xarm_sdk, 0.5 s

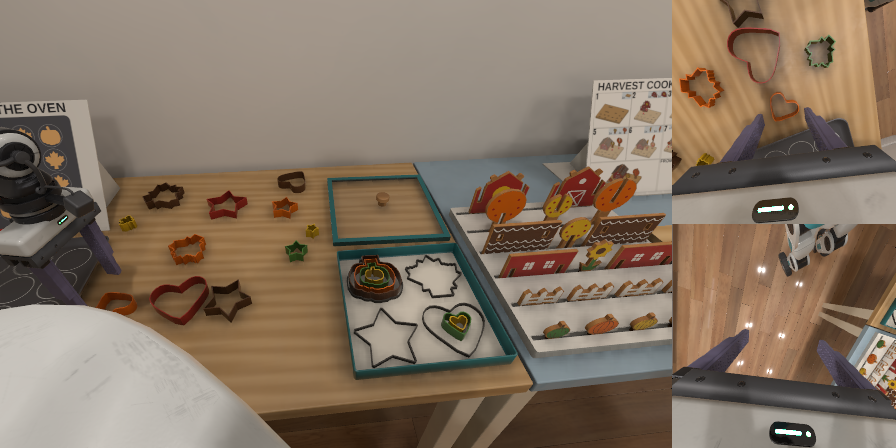R 300 -369 324, 0 0 -100, 56 83 0, 128. L 150 614 73, 0 -1 -100, -84 -55 0, 75. Base. Head 40 40. Camera 135 55 528, 58 49 -64, 65 -76 0
right.set_servo_cartesian([300.2, -369.5, 323.6, 179.9, 0.1, 145.7])
right.set_gripper_position(850)
left.set_servo_cartesian([149.7, 613.7, 73.1, 179.7, -0.2, -56.6])
left.set_gripper_position(499)
base.move(0.0, 0.0, 0.0)
head.move(40.2, 40.1)

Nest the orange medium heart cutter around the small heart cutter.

right.set_servo_cartesian([300.3, -369.5, 323.6, 180.0, 0.1, 145.7])
left.set_servo_cartesian([148.8, 614.3, 51.0, 179.7, -0.1, -56.6])
base.move(0.0, -0.1, 0.0)
head.move(40.1, 40.1)
